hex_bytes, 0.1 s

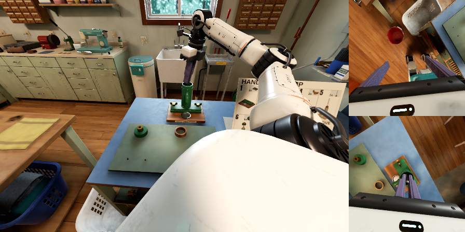R 67 280 627, -14 98 14, 68 -1 73, 10. L -310 204 -60, 0 100 0, 57 0 82, 128. Base. Head -55 40. Camera 492, 0 64 76, 100 0 0

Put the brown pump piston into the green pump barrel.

800800800800800800C0E800800800800800800000800800800800800
